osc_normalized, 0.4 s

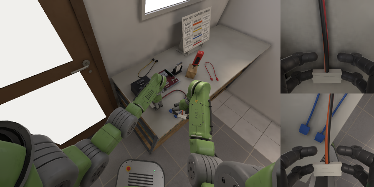R 437 -227 931, 0 0 -100, -28 -96 0, 31, tips 18 -23 130, 18 23 130, -18 31 132, -18 -31 132. L 540 -57 855, 0 -1 -100, -80 -59 0, 31, tips 18 23 131, 18 -24 130, -18 -32 132, -18 31 132. Base. Camera 106 5 1588, 58 5 -81, 9 -100 0

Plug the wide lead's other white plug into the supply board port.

[0.000, 0.000, 0.000, 0.000, 0.000, 0.000, 0.51, 0.000, 0.000, 0.000, 0.000, 0.000, 0.000, 0.000, 0.000, 0.000, 0.000, 0.000, 0.000, -0.093, 0.068, 0.399, 0.013, 0.002, 0.209, 0.51, 0.000, 0.000, 0.000, 0.000, 0.000, 0.000, 0.000, 0.000, 0.000, 0.000, 0.000, 0.000, 0.000, 0.000, 0.000]
